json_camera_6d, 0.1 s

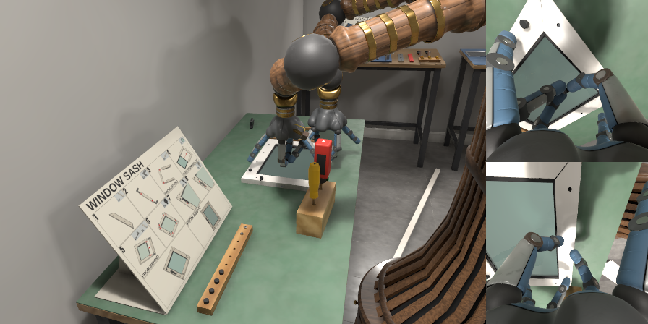R 299 -28 1322, 5 89 46, 45 39 -81, 24, tips 0 -22 179, 146 0 158, 0 22 179, -148 1 156. L 150 5 1272, 6 89 46, -31 45 -84, 7, tips 0 13 162, 121 0 175, 0 -14 163, -128 0 171. Base. Camera 653, -6 -89 -46
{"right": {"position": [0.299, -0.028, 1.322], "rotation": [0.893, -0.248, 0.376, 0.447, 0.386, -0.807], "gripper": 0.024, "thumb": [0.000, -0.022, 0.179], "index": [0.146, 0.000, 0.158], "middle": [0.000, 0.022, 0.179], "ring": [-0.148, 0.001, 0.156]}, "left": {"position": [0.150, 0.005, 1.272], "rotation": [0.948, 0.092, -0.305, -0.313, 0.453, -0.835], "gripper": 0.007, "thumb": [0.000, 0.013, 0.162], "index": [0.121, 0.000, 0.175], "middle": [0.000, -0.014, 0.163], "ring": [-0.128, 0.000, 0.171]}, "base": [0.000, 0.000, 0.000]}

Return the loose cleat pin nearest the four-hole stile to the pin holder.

{"right": {"position": [0.299, -0.027, 1.323], "rotation": [0.893, -0.255, 0.372, 0.447, 0.387, -0.807], "gripper": 0.024, "thumb": [0.000, -0.022, 0.179], "index": [0.145, 0.000, 0.157], "middle": [0.000, 0.022, 0.179], "ring": [-0.145, 0.000, 0.158]}, "left": {"position": [0.150, 0.000, 1.269], "rotation": [0.948, 0.091, -0.305, -0.312, 0.452, -0.836], "gripper": 0.000, "thumb": [0.000, 0.010, 0.160], "index": [0.121, 0.000, 0.175], "middle": [0.001, -0.009, 0.160], "ring": [-0.124, 0.000, 0.173]}, "base": [0.000, 0.000, 0.000]}
